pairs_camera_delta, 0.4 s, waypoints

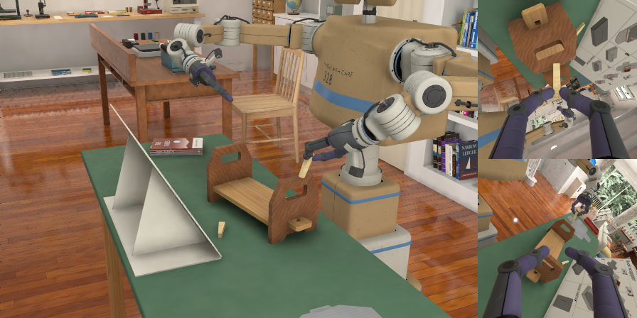R -38 -179 1474, 59 60 -54, -46 -31 -84, 23, tips 0 -20 146, 0 20 147. L 162 -7 1173, -57 30 77, -82 -15 -55, 5, tips 0 10 145, 0 -11 146. Base. Camera 615, 0 -94 -35

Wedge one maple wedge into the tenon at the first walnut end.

R: position x=-1 y=+0 z=+1 rotation rx=+0.4 ry=+0.5 rz=+0.0 grip=+1 thumb thumb_x=+0 thumb_y=-1 thumb_z=+0 index index_x=+0 index_y=+1 index_z=+0 | L: position x=+0 y=+68 z=+20 rotation rx=+2.4 ry=-3.3 rz=-4.7 grip=-5 thumb thumb_x=+0 thumb_y=-24 thumb_z=-14 index index_x=+0 index_y=+37 index_z=-24 | base forward=+0 left=+0 turn_left=+0.0
